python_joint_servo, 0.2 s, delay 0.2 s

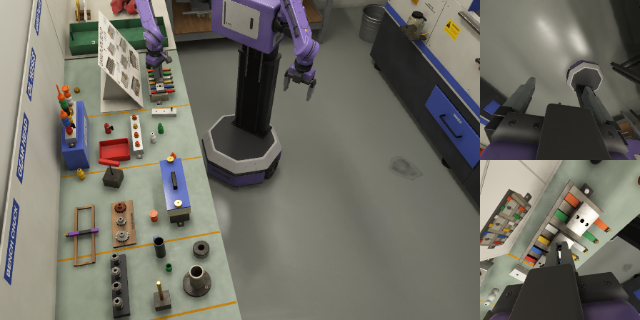R joints 115 54 54 112 -58 -84 164, 468 -236 78, 0 0 -100, -100 -3 0, 9. L joints 161 -14 -42 116 46 -72 -32, 380 431 246, 0 0 -100, 0 -100 0, 94. Torso joints 774. Base. Camera 1646 858 1351, -57 -30 -76, -52 85 6
right.servo_j([2.011, 0.945, 0.936, 1.953, -1.005, -1.458, 2.864])
right.gripper.move(0.009)
left.servo_j([2.813, -0.238, -0.739, 2.029, 0.799, -1.252, -0.566])
left.gripper.move(0.094)
torso.move(0.774)
base.move(0.000, 0.000, 0.000)

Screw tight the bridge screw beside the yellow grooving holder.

right.servo_j([1.935, 0.976, 1.039, 1.951, -1.010, -1.534, 2.126])
right.gripper.move(0.029)
